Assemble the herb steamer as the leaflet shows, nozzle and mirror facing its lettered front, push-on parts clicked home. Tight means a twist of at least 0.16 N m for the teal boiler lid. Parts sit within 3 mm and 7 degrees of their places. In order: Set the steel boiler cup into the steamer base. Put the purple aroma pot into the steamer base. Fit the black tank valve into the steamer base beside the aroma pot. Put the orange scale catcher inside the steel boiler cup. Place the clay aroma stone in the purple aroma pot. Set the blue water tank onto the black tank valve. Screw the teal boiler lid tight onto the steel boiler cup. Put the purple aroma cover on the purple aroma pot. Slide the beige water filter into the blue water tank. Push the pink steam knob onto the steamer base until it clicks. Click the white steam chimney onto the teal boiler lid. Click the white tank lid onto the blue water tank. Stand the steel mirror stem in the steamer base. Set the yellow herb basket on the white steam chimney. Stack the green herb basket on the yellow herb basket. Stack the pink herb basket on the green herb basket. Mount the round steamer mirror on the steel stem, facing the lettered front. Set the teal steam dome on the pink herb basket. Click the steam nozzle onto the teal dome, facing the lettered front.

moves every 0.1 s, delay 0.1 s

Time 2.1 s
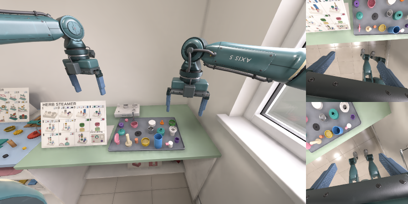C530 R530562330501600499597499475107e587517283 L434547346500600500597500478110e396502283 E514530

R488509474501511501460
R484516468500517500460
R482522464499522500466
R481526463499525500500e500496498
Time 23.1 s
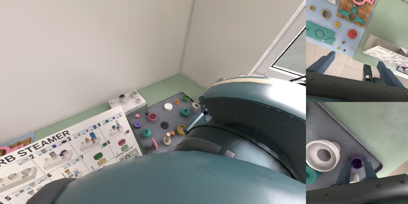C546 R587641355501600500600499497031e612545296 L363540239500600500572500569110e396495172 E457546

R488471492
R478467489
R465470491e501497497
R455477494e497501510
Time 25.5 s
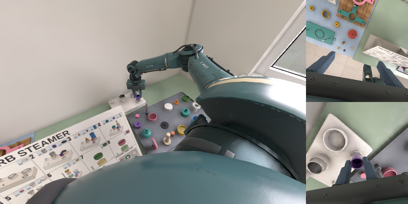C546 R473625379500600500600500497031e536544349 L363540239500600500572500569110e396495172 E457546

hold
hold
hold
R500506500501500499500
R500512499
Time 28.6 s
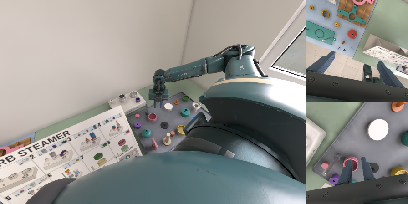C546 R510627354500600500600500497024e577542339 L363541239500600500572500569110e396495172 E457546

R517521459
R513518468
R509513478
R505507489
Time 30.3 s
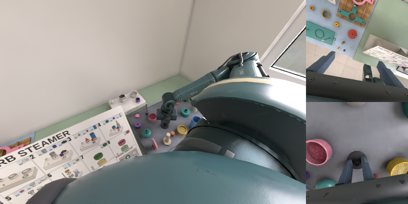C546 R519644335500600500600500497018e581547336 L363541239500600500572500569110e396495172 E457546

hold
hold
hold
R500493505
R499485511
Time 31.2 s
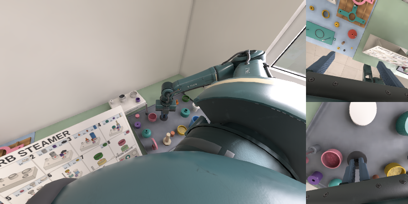C546 R517634346500600500600500497011e583544335 L363541239500600500572500569110e396495172 E457546

R471479542e471493518
R465483540e464494520
R461487536e459495519
R457489533
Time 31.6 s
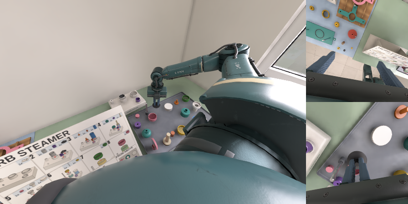C546 R502624366500600500600500497011e567541343 L363540239500600500572500569110e396495172 E457546

R455491531
R455493530
R455496531
R456499531
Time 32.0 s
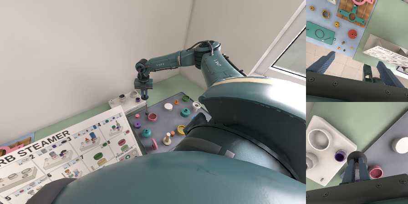C546 R484621378500600500600500497011e551541348 L363540239500600500572500569110e396495172 E457546

R459502532
R464505532
R473506527
R482506520
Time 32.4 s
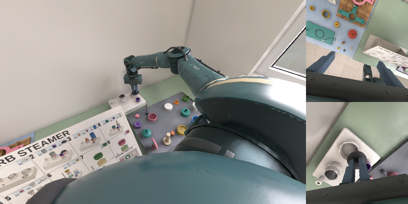C546 R466623392500600499600500497011e521548346 L363540239500600500572500569110e396495172 E457546

R492505511
hold
R501500502
hold
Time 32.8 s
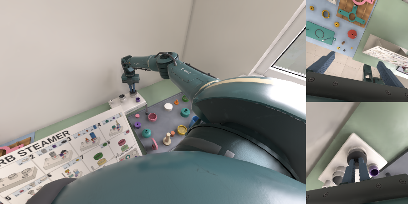C546 R463624395500600500600500497011e515550345 L363540239500600500572500569110e396495172 E457546

hold
R501506500
R501511500
R500512500
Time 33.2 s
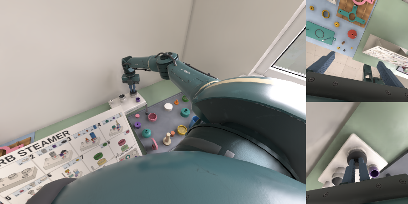C546 R464626395500600500600500497011e515550345 L363540239500600500572500569110e396495172 E457546

R499511500
R500515500
R501520500
R500514500
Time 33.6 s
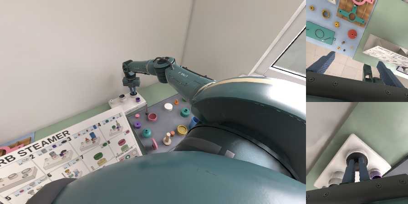C546 R464632395500600500600500497011e513554343 L363540239500600500572500569110e396495172 E457546

hold
hold
hold
R500501500500500500509
R501499501
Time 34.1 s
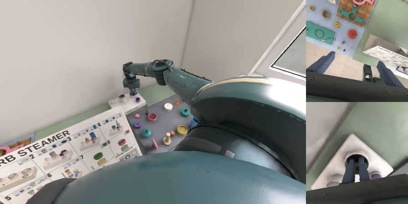C546 R463634395500600500600500497011e511556342 L363540239500600500572500569110e396495172 E457546

R501491501
R502482500
R511479498
R522480497
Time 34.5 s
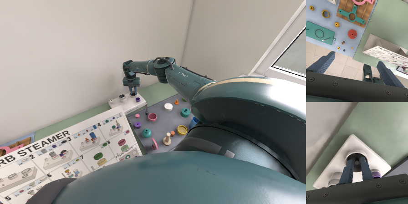C546 R464630395500600500600500497020e514553344 L363540239500600500572500569110e396495172 E457546

R536484495e548480512
R548489493500500500504e558482508
R554497491e559488503
R554503491499500500500e555493497
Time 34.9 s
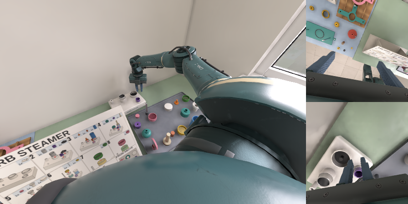C546 R482623393500600501600500497024e541544349 L363541239500600500572500569110e396495172 E457546

R554507492e550497494
R555509493e547498491
R555511494
R554511494
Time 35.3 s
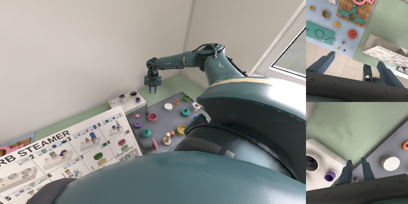C546 R503625390500600500600500497024e558543346 L363541239500600500572500569110e396495172 E457546

R554511494
R554510494
R552509493
R548508493
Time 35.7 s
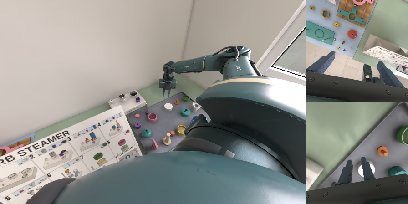C546 R527630387500600500600500497024e575544339 L363540239500600500572500569110e396495172 E457546

R538506494
R527505495
R513503497
R504501499
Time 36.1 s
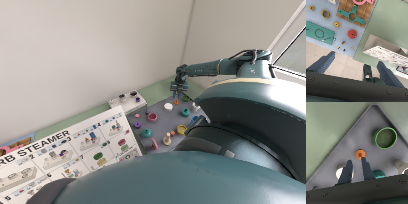C546 R544633384500600500600500497024e586544332 L363540239500600500572500569110e396495172 E457546

hold
hold
R500505500
R501510500501500500500
R501511500
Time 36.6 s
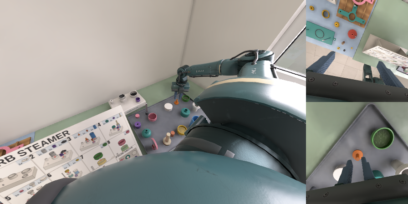C546 R545634384500600500600500497024e586544332 L363540239500600500572500569110e396495172 E457546

R501509500
R501505500
hold
R500500500
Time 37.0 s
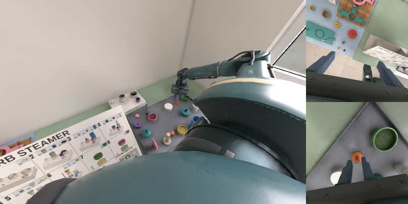C546 R546638384500600500600500497024e585544333 L363540239500600500572500569110e396495172 E457546

R500500500500500500485
hold
hold
hold
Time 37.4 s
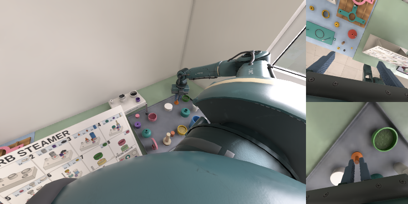C546 R546638384500600500600500497011e585544333 L363540239500600500572500569110e396495172 E457546

hold
hold
R495495501500500500497
R489489503
R479484505
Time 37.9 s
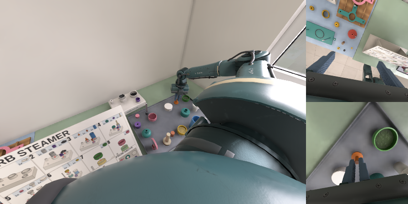C546 R543635384500600500600500497010e585544333 L363540239500600500572500569110e396495172 E457546

R469482507
R460481507
R455481507e474494517
R452481505
